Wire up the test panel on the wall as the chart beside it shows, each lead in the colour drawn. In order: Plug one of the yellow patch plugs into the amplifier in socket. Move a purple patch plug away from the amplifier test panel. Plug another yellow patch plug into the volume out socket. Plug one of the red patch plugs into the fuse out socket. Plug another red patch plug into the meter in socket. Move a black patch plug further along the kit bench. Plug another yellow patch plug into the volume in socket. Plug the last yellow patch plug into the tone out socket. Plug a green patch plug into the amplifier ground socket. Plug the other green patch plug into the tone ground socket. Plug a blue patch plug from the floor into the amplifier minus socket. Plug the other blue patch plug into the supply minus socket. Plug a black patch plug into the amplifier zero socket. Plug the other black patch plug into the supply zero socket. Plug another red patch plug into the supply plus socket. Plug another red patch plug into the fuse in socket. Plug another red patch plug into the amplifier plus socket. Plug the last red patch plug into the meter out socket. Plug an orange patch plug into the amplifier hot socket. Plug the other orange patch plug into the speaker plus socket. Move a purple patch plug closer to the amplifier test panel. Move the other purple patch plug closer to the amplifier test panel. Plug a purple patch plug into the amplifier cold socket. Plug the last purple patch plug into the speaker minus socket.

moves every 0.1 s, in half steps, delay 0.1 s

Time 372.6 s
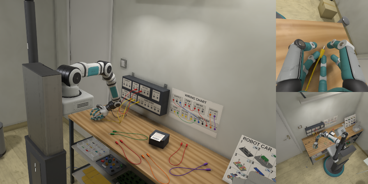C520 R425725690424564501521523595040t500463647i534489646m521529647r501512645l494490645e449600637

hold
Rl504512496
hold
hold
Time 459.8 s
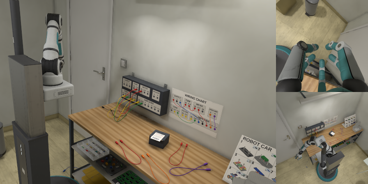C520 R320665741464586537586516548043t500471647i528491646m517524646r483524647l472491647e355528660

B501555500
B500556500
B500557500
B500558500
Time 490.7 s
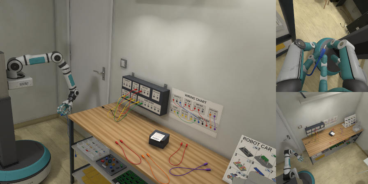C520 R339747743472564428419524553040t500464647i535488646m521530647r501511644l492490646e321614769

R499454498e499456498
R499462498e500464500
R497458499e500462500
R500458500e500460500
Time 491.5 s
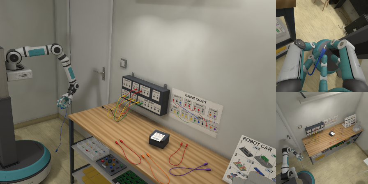C520 R339729743472564428419524553040t500464647i535488646m521530647r501511644l492490646e321595769

R499462498e500464500
R499462498e502464499
R500456500e500460500
R500460500e500462500
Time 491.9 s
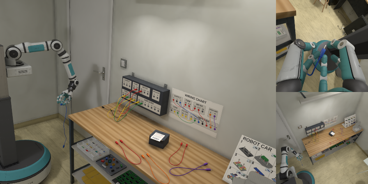C520 R339720743472564428419524553040t500464647i535488646m521530647r501511644l492490646e321586769

R497464499e502466499
R497468499e502470499
R499476498e502476499
R499482498
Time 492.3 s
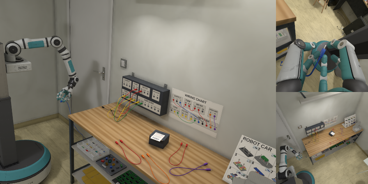C520 R339713743472564428419524553040t500464647i535488646m521530647r501511644l492490646e321580769

R499488498e500490500
hold
hold
hold
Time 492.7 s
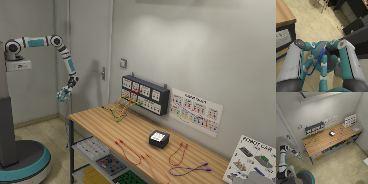C520 R339712743472564428419524553040t500464647i535488646m521530647r501511644l492490646e321579769

hold
hold
hold
hold
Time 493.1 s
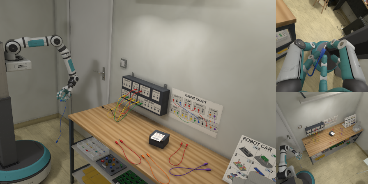C520 R339712743472564428419524553040t500464647i535488646m521530647r501511644l492490646e321579769

R497480510503512497500
R497458520505524490500
R497438531507536485500
R494424541508548482500
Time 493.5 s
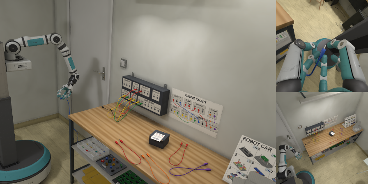C520 R339704748465568436431527567040t500464647i535488646m521530647r501511644l492490646e320570767

R492410546510554481500
R491404550510558481500
R490402553511562483500
R491402550512564487500
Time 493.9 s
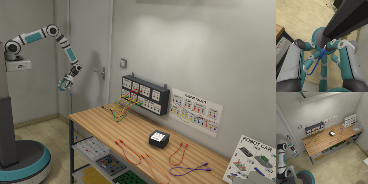C520 R336685760453579460470529591040t500464647i535488646m521530647r501511644l492490646e314551761

R491402550514564491500
R491400548512562493500
R490398547513562495500
R489398545514564497500
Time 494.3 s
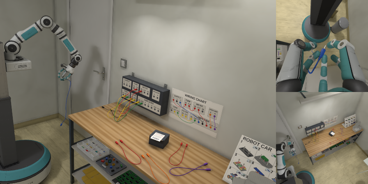C520 R334663772447584492517520596040t500464647i535488646m521530647r501511644l492490646e304534752

R490396540515564499500
R489394538518564502500
R488392537519562506500
R487392533520562507500
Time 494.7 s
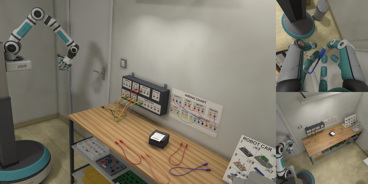C520 R332640782451583527561510579040t500464647i535488646m521530647r501511644l492490646e290519743

R487392533521560509500
R486390531523558510500
R488390530524556512500
R488392530526552514500
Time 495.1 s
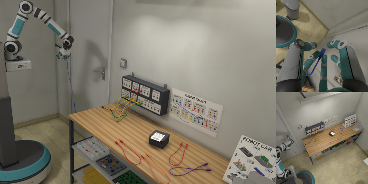C520 R330616790466573560589505545040t500464647i535488646m521530647r501511644l492490646e271510735

R486392531529548515500
R486392531529544515500
R486392531532540516500
R486394531534536517500
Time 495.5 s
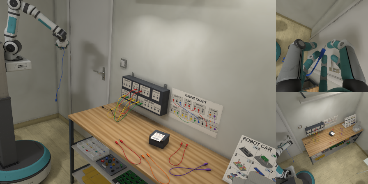C520 R327591798484554583599510513040t500464647i535488646m521530647r501511644l492490646e252505730

R488394530535532519500
R490396530535526519500
R489406528532520518500
R491418522529516515500
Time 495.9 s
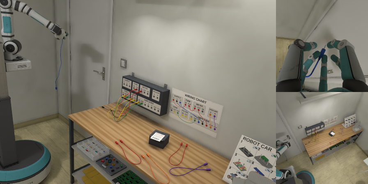C520 R325568806497530595597523496040t500464647i535488646m521530647r501511644l492490646e238505727

R493440515524512512500
R495464508517508511500
R499482503
R502494499503500501500
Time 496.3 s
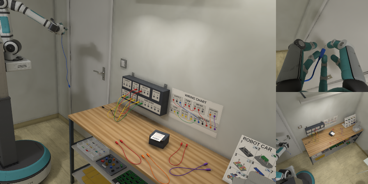C520 R324558808501518598595531493040t500464647i535488646m521530647r501511644l492490646e233506726

hold
hold
hold
hold
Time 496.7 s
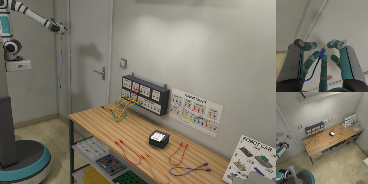C520 R324558808501517599595531494040t500464647i535488646m521530647r501511644l492490646e233505726

hold
hold
hold
hold
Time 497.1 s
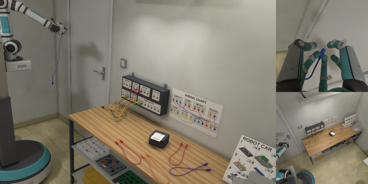C520 R324558808501517599595531494040t500464647i535488646m521530647r501511644l492490646e233505726

hold
hold
hold
hold
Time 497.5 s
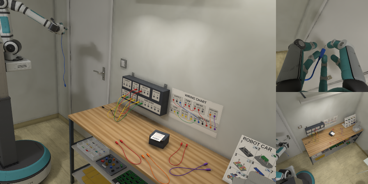C520 R324558808501517599595531494040t500464647i535488646m521530647r501511644l492490646e233505726

hold
hold
hold
hold
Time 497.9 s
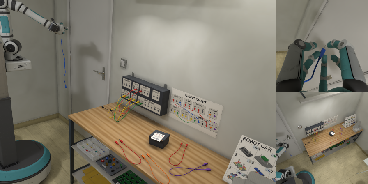C520 R324558808501517599595531494040t500464647i535488646m521530647r501511644l492490646e233505726

hold
hold
hold
hold
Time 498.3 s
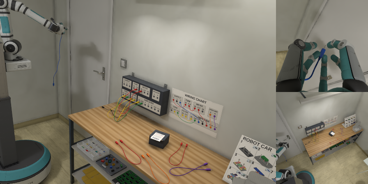C520 R324558808501517599595531494040t500464647i535488646m521530647r501511644l492490646e233505726

hold
hold
B500497500
B500492500
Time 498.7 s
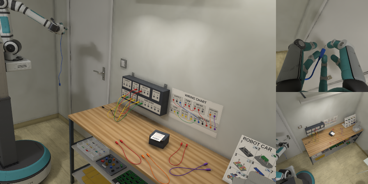C520 R324558808501517598595531494040t500464647i535488646m521530647r501511644l492490646e233505726

B500486500
B500481500
B500476500
B500471500
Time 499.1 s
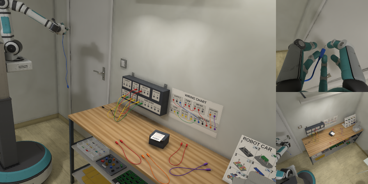C520 R330558802501517599595531494040t500464647i535488646m521530647r501511644l492490646e239505720

B500465499
B500461499
B499457500
B499453500
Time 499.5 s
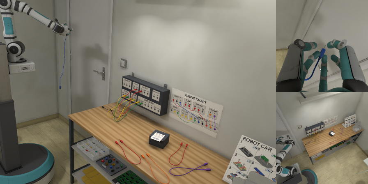C520 R342558790501517599595531493040t500464647i535488646m521530647r501511644l492490646e251505708

B500449499
B500445499
B500442500
B500439500
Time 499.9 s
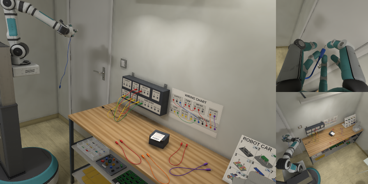C520 R359558773501517599595531493040t500464647i535488646m521530647r501511644l492490646e268505691

B500437499
B499435499
B499433499
B500431500
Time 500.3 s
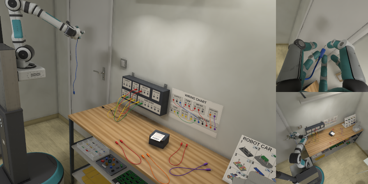C520 R380558752502517598595531493040t500464647i535488646m521530647r501511644l492490646e288505670

B500431500
B500430499
B500430499
B500430499
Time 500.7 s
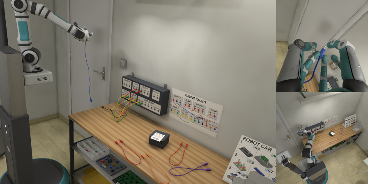C520 R402558729502517599595531493040t500464647i535488646m521530647r501511644l492490646e310505647

B499431499
B499432500
B500434500
B500436499
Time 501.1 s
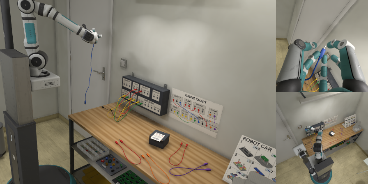C520 R423558707502517599595531493040t500464647i535488646m521530647r501511644l492490646e332505626

B500439499
B499441500
B499444500
B500447499
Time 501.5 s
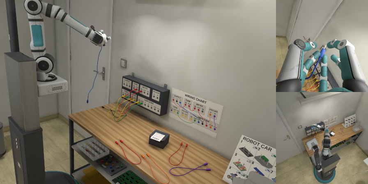C520 R442558687502517599595531493040t500464647i535488646m521530647r501511644l492490646e350505606

B500451499
B500455500
B500460500
B500464500
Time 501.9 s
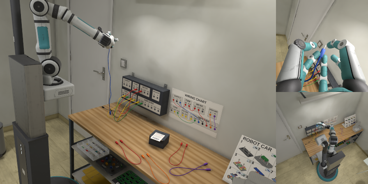C520 R456558673502517599595531493040t500464647i535488646m521530647r501511644l492490646e364505592

B500469500
B500474499
B500479499
B500484500
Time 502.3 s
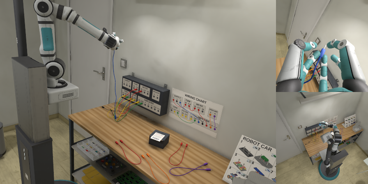C520 R465558664502517599595531492040t500464647i535488646m521530647r501511644l492490646e373505583

B500489500
B500495500
hold
hold
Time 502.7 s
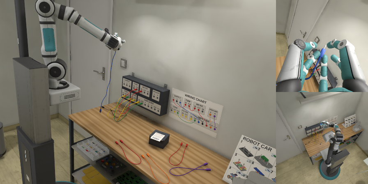C520 R467558662502517599595531492040t500464647i535488646m521530647r501511644l492490646e375505581

hold
hold
hold
hold
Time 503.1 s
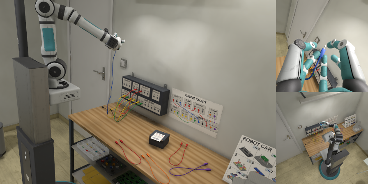C520 R467558662502517598595531492040t500464647i535488646m521530647r501511644l492490646e375505581

hold
hold
hold
hold
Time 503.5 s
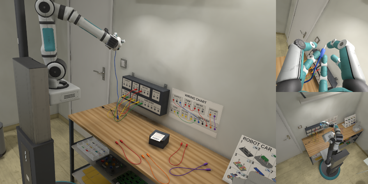C520 R467558662502517598595531492040t500464647i535488646m521530647r501511644l492490646e375505581

hold
hold
hold
hold
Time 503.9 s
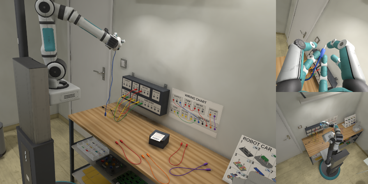C520 R467558662502517598595531492040t500464647i535488646m521530647r501511644l492490646e375505581

hold
hold
hold
hold
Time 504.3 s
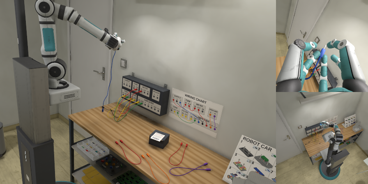C520 R467558662502517598595531492040t500464647i535488646m521530647r501511644l492490646e375505581

hold
hold
hold
hold
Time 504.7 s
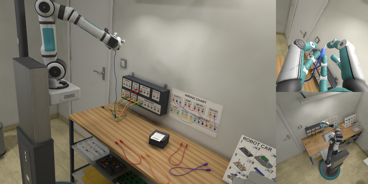C520 R467558662502517598595531492040t500464647i535488646m521530647r501511644l492490646e375505581

hold
hold
hold
hold
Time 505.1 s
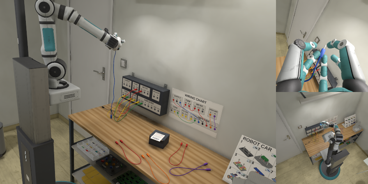C520 R467558662502517598595531492040t500464647i535488646m521530647r501511644l492490646e375505581

hold
hold
hold
hold
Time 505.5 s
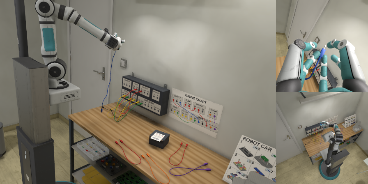C520 R467558662502517598595531492040t500464647i535488646m521530647r501511644l492490646e375505581

hold
hold
hold
hold
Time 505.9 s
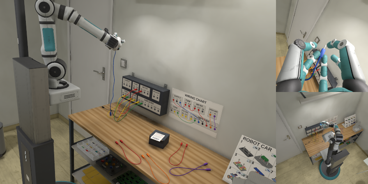C520 R467558662502517598595531492040t500464647i535488646m521530647r501511644l492490646e375505581

hold
hold
hold
hold
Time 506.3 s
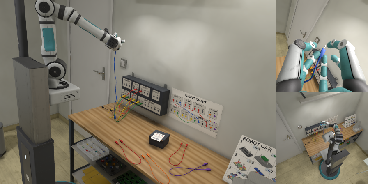C520 R467558662502517598595531492040t500464647i535488646m521530647r501511644l492490646e375505581

hold
hold
hold
hold
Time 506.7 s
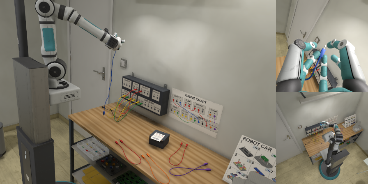C520 R467558662502517598595531492040t500464647i535488646m521530647r501511644l492490646e375505581

hold
hold
hold
hold
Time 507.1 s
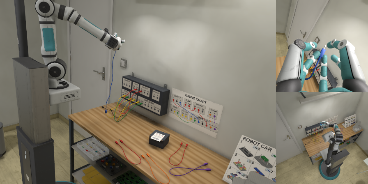C520 R467558662502517598595531492040t500464647i535488646m521530647r501511644l492490646e375505581

hold
hold
hold
hold
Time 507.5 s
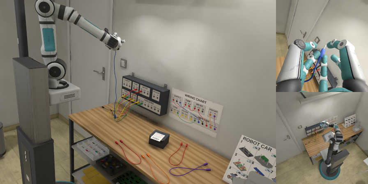C520 R467558662502517598595531492040t500464647i535488646m521530647r501511644l492490646e375505581

hold
hold
hold
hold
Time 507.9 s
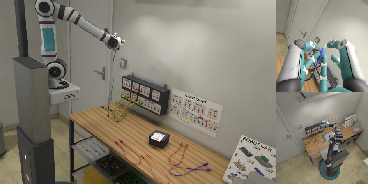C520 R467558662502517598595531492040t500464647i535488646m521530647r501511644l492490646e375505581

hold
hold
hold
hold
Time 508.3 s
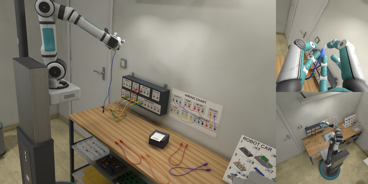C520 R467558662502517598595531492040t500464647i535488646m521530647r501511644l492490646e375505581

hold
hold
hold
hold
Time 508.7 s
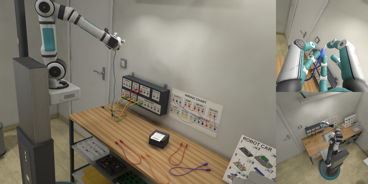C520 R467558662502517598595531492040t500464647i535488646m521530647r501511644l492490646e375505581

hold
hold
hold
hold
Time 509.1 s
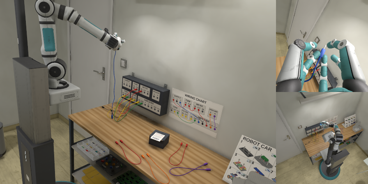C520 R467558662502517598595531492040t500464647i535488646m521530647r501511644l492490646e375505581

hold
hold
hold
hold
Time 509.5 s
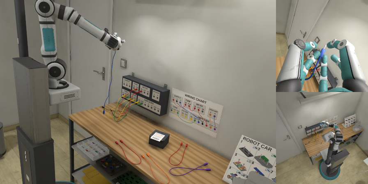C520 R467558662502517598595531492040t500464647i535488646m521530647r501511644l492490646e375505581

R505512496490498508500
R509528495480498516500
R514546492467500521500
R517562489454504526500
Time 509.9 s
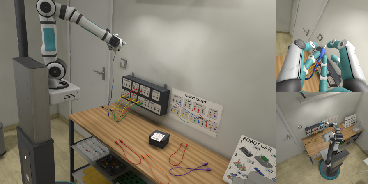C520 R468565661499532595591539488040t500464647i535488646m521530647r501511644l492490646e377505582

R520572486446512522500
R522576485442520517500
R526580484442528509500
R529582480443532502500
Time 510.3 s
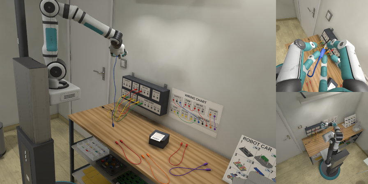C520 R473583658505568573582540458040t500464647i535488646m521530647r501511644l492490646e380505582

R535582480447532495500
R540582483452532491500
R546584485460530485500
R551584487466528483500
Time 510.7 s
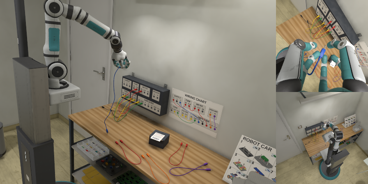C520 R483603653524588541570514430040t500464647i535488646m521530647r501511644l492490646e387505584

R555586494475526479500
R558588501483522479500
R559594508495516481500
R561598515504512483500
